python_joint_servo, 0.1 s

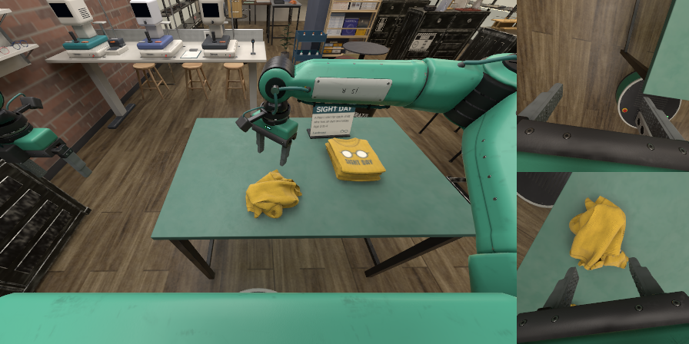R joints 104 25 -94 106 -78 88 -58, 514 -37 218, 0 0 -100, 65 76 0, 72. L joints 139 88 -127 114 97 -101 26, 437 511 227, 0 0 -100, 0 -100 0, 110. Torso joints 590. Base. Head 0 49. Camera 133 2 577, 66 0 -75, 0 -100 0
right.servo_j([1.809, 0.436, -1.644, 1.857, -1.359, 1.537, -1.019])
right.gripper.move(0.072)
left.servo_j([2.434, 1.537, -2.209, 1.984, 1.686, -1.764, 0.450])
left.gripper.move(0.110)
torso.move(0.590)
base.move(0.000, 0.000, 0.000)
head.move(0.001, 0.852)

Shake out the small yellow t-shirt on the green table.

right.servo_j([1.784, 0.498, -1.680, 1.934, -1.399, 1.500, -0.864])
right.gripper.move(0.066)
head.move(0.003, 0.851)
